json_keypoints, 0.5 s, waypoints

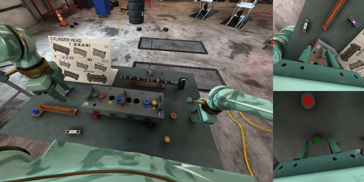R 359 -282 37, -1 0 -100, 100 0 -1, 56. L 304 341 216, 0 0 -100, 94 34 0, 50. Base. Camera 134 11 529, 59 9 -80, 15 -99 0
{"right": {"points": [359.5, -281.9, 156.9, 321.0, -281.6, 37.1, 396.8, -281.9, 36.7]}, "left": {"points": [304.2, 340.6, 336.3, 336.9, 352.5, 216.3, 271.3, 328.7, 216.3]}, "base": [0.0, 0.0, 0.000]}

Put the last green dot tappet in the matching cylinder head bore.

{"right": {"points": [357.3, -282.7, 150.8, 338.7, -281.5, 30.9, 374.5, -281.6, 30.7]}, "left": {"points": [303.9, 340.6, 336.3, 336.8, 352.5, 216.3, 271.2, 328.7, 216.3]}, "base": [-0.1, 0.0, 0.000]}
